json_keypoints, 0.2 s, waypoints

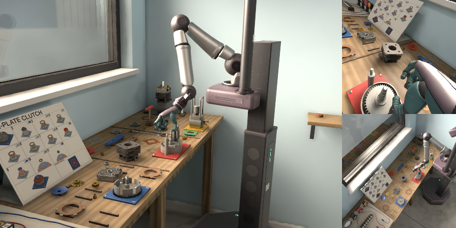R 254 347 93, -18 29 -94, 73 68 7, 27, tips 16 18 107, 16 76 108, 6 43 74, -10 40 65, -22 39 59. Base. Camera -674 1647 618, 55 -79 -26, -82 -57 1
{"arm": {"points": [276.4, 312.1, 206.2, 237.5, 330.8, 91.9, 271.4, 362.5, 95.0], "thumb": [16.2, 17.8, 106.6], "index": [16.1, 75.6, 107.9], "middle": [6.4, 43.1, 73.7], "ring": [-9.6, 40.3, 65.5], "little": [-21.6, 39.5, 59.1]}, "base": [0.0, 0.0, 0.000]}

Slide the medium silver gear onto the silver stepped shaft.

{"arm": {"points": [312.2, 287.3, 228.9, 299.5, 311.7, 109.7, 332.6, 342.8, 121.8], "thumb": [16.3, 17.8, 107.0], "index": [16.4, 76.1, 107.9], "middle": [6.4, 43.1, 74.5], "ring": [-9.6, 40.3, 65.2], "little": [-21.5, 39.5, 59.5]}}
